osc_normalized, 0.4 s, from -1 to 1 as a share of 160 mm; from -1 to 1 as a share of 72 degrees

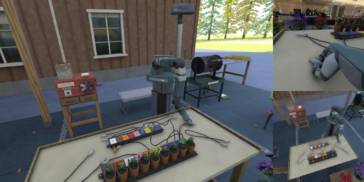R 309 451 -3, -18 59 -79, 95 32 2, 2, tips 19 34 106, 19 56 108, 7 44 64. Base. Camera 1363 613 712, -76 -53 -37, -55 83 -5

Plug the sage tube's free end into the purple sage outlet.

[0.039, -0.043, 0.341, -0.034, -0.067, 0.043, 1.00, -0.007, -0.036, 0.024, -0.007, 0.028, 0.031, 0.000, 0.007, -0.012, 0.000, 0.000, 0.000]
